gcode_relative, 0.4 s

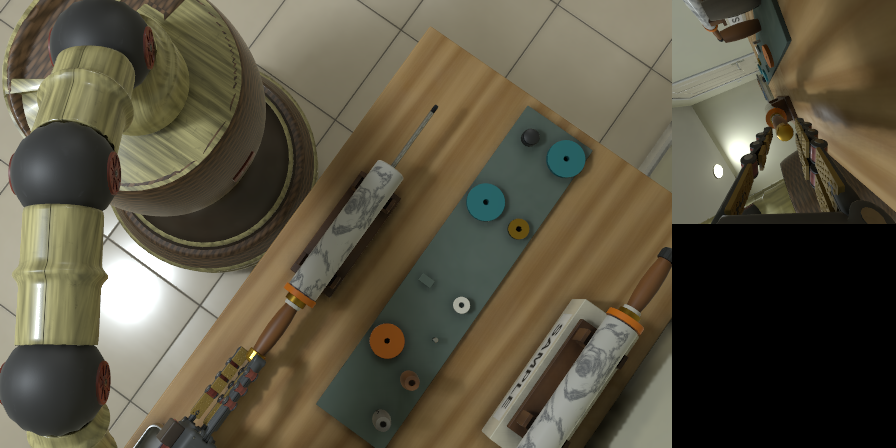R 408 -263 67, 3 98 -21, -36 -18 -92, 37. Base. Camera 467 -99 1352, -6 7 -100, 83 56 -1

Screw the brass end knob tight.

G91 G1 X0.1 Y0.7 Z0.1 A-7.1 B-45.0 C12.9 S36.9
